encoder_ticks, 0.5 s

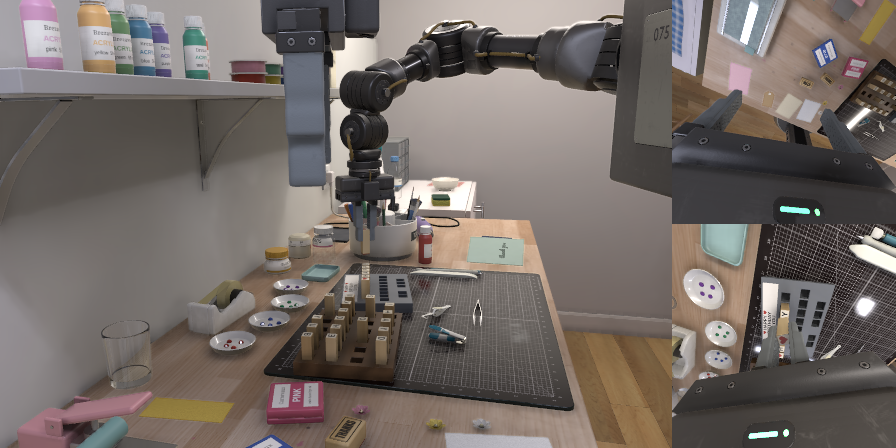R joints 105 53 -123 100 -67 6 29, 499 -423 840, 0 1 -100, -96 -28 0, 14. L joints 131 28 -128 90 -75 35 144, 559 298 1071, 0 0 -100, 0 -100 0, 110. Torso joints 677. Base. Camera 537 675 1106, 2 -98 -22, -100 -2 -2
3245,2649,645,3187,1283,2112,2383,14,3539,2371,594,3071,1198,2450,3690,110,677,0,0,2048

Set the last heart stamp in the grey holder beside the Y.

3220,2677,661,3156,1276,2102,2542,10,3541,2371,594,3072,1197,2451,3690,110,676,0,0,2048
